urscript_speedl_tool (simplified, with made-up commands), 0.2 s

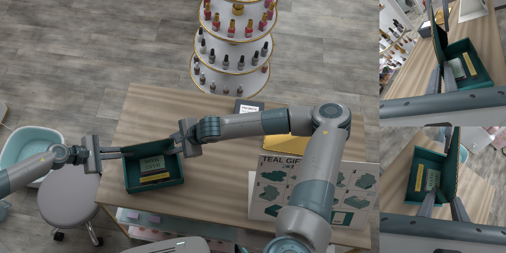R -90 1170 537, -56 82 16, -16 -29 94, 34. L -238 1189 524, 81 51 28, 16 27 -95, 8. Base. Camera 1339, -1 88 47, 100 1 0

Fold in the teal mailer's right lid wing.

right: speedl(in_tool([0.090, 0.000, -0.150, -0.01, -0.62, 0.00]), a=5)
right: rq_move(187)
left: speedl(in_tool([0.001, 0.000, 0.001, 0.00, 0.00, 0.00]), a=5)
left: rq_move(255)
set_base([0.000, 0.000, 0.00])
